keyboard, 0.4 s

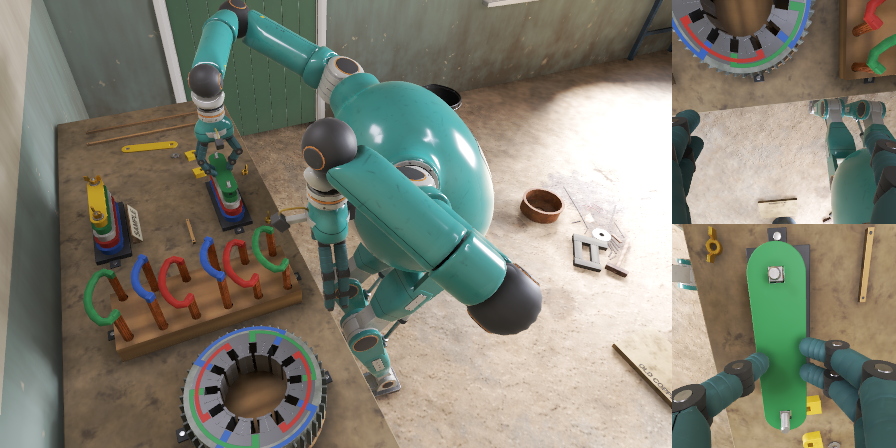R -269 719 931, 0 100 0, -92 0 -40, 24, tips 0 -21 145, 12 20 146, -12 20 146. L 2 575 491, 0 100 0, -25 0 97, 126, tips 0 75 145, 12 -74 147, -12 -74 147. Base. Camera 846, 2 70 71, 100 -3 0

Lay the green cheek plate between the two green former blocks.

R> f14 x15
